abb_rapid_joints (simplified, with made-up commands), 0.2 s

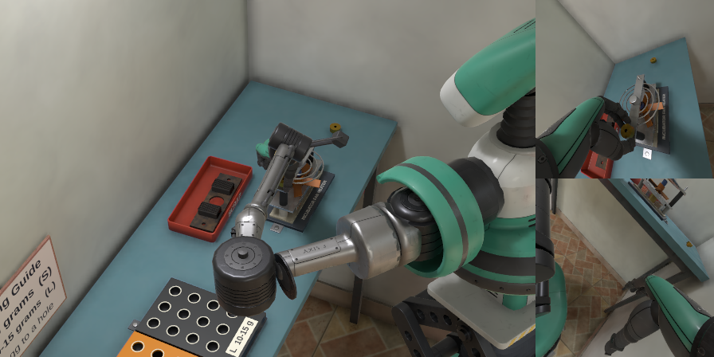R joints -41 43 3 136 43 -45 -24, 262 -200 693, 0 0 -100, 70 71 0, 96, tips 15 -12 123, 21 106 124, 4 106 125, -12 107 122, -28 104 102. L joints 94 82 -89 135 66 -57 36, 433 206 919, 0 0 -100, -92 40 1, 26, tips 15 -26 125, 23 -67 125, 6 -67 125, -10 -41 62, -22 -40 56. Torso joints 217. Base. Camera -554 938 2123, 59 -41 -70, -57 -82 0
T_ROB_R: MoveAbsJ [-40.8,42.9,2.6,135.7,43.0,-44.7,-24.2], v10, fine, tool0;
T_ROB_R: g_MoveTo 96.0;
T_ROB_R: Set_thumb [15.0,-12.0,123.1];
T_ROB_R: Set_index [21.1,105.7,124.2];
T_ROB_R: Set_middle [4.0,106.3,125.3];
T_ROB_R: Set_ring [-12.5,106.7,121.6];
T_ROB_R: Set_little [-28.1,104.4,102.2];
T_ROB_L: MoveAbsJ [94.1,81.8,-88.8,135.1,66.2,-56.9,36.3], v10, fine, tool0;
T_ROB_L: g_MoveTo 25.9;
T_ROB_L: Set_thumb [15.1,-26.1,124.6];
T_ROB_L: Set_index [23.5,-67.2,125.2];
T_ROB_L: Set_middle [6.0,-67.0,125.1];
T_ROB_L: Set_ring [-10.0,-40.6,61.8];
T_ROB_L: Set_little [-22.0,-40.3,55.7];
Set_torso [217.4];
Set_base [0.0,0.0,0.0];

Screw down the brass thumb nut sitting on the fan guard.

T_ROB_R: MoveAbsJ [-40.9,42.9,2.9,136.0,43.1,-44.8,-24.1], v10, fine, tool0;
T_ROB_R: Set_thumb [14.9,-12.0,123.1];
T_ROB_R: Set_middle [3.9,106.3,125.3];
T_ROB_R: Set_ring [-12.6,106.7,121.6];
T_ROB_R: Set_little [-28.2,104.3,102.2];
T_ROB_L: MoveAbsJ [99.2,75.5,-93.6,138.7,53.0,-73.3,70.5], v150, fine, tool0;
T_ROB_L: g_MoveTo 25.4;
T_ROB_L: Set_thumb [15.7,-26.1,124.6];
T_ROB_L: Set_index [23.4,-67.3,125.2];
T_ROB_L: Set_middle [6.0,-67.4,124.8];
T_ROB_L: Set_ring [-10.0,-40.5,63.3];
T_ROB_L: Set_little [-22.1,-40.3,57.7];
Set_torso [216.0];
Set_base [0.1,-0.1,0.0];
